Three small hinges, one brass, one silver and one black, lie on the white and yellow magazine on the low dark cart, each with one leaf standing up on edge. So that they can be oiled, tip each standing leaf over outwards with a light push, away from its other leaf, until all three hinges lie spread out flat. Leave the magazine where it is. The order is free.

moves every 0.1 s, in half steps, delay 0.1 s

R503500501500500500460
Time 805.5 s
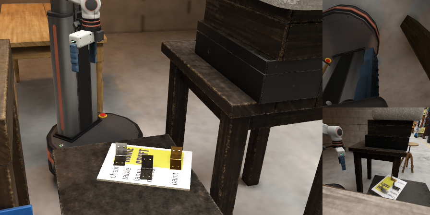C528 R440625572500600500456500410096e379540576

R509500490500498500460
R518500472498496501460
R530498454497494499460
R539496441496492500460
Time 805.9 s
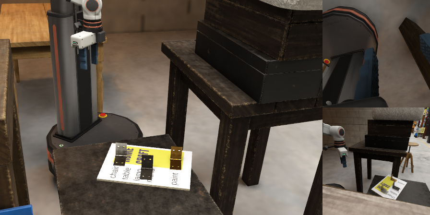C528 R443625568500600500458500409051e380542576

R543494429496490500460
R545490423496490500500
R544486417496490500500
R541482416496488500500
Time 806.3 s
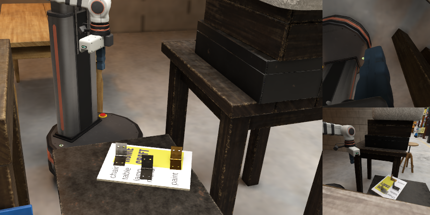C528 R452623552501600498465498406000e388553578

R537476416493488499500
R535472417493490499500
R533468417493490499500
R532462420496488500500
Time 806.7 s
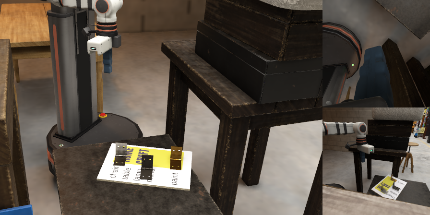C528 R460618533502600495473496404000e401560575

R530456421494488501500
R529452422493490499500
R526444425493490499500
R521438429493490499500
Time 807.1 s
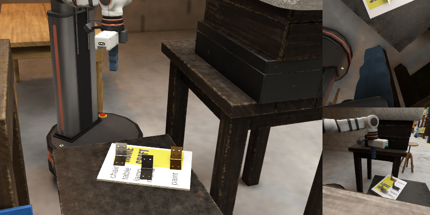C528 R466609518503600493481494402000e418560571

R519434435494490501500
R519430439494488501500
R516428447494488501500
R513428455493490499500
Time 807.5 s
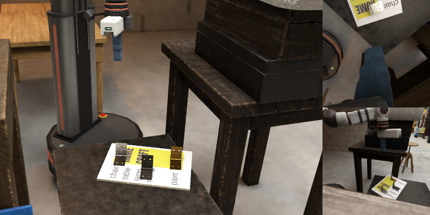C528 R471594501504599490491491401000e434552566

R509436465494494501500
R505450476496494500500
R503468488
R500486496
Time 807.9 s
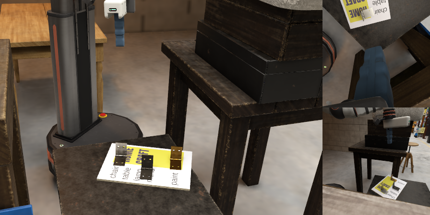C528 R474581494505599488497488401000e444541563

R500496500498500501500
R499498503
hold
R498500505
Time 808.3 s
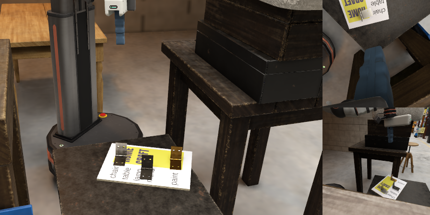C528 R474581493505599487497487401000e445539562

R497506503e499508498
R499514503e502514499
R499522503e502520499
R499528503e500528500
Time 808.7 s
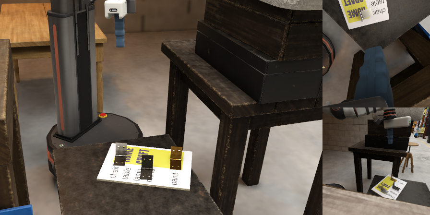C528 R474583493505599487497487401000e445542562

R499536503e500536500
R499542503e500542500
R500548504e498544501
R500546504e498542501
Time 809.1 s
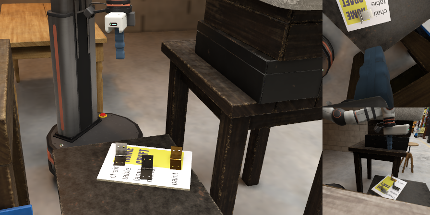C528 R474592493505599487497487401000e445550562

R499540503e500538500
R497540503e500538500
R497536503e500538500
R499534503e500538500
